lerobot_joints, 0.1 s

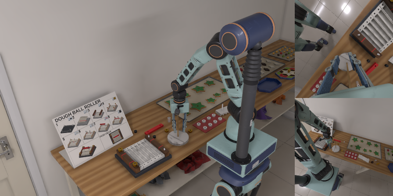R joints -63 16 -46 136 22 34 37, 335 117 153, 1 1 -100, 60 80 1, 37. Torso joints 448. Base. Camera -660 1091 1210, 68 -52 -52, -64 -77 -6
{"j1.pos": -62.9, "j2.pos": 16.3, "j3.pos": -45.8, "j4.pos": 135.6, "j5.pos": 21.6, "j6.pos": 34.3, "j7.pos": 37.4, "grip.pos": 27, "t1.pos": 448.2, "forward.pos": 0.0, "left.pos": 0.0, "turn_left.pos": 0.0}

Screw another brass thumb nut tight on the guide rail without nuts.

{"j1.pos": -63.0, "j2.pos": 16.4, "j3.pos": -45.8, "j4.pos": 135.4, "j5.pos": 21.6, "j6.pos": 34.4, "j7.pos": 37.5, "grip.pos": 27, "t1.pos": 448.2, "forward.pos": -0.2, "left.pos": -25.7, "turn_left.pos": 0.0}
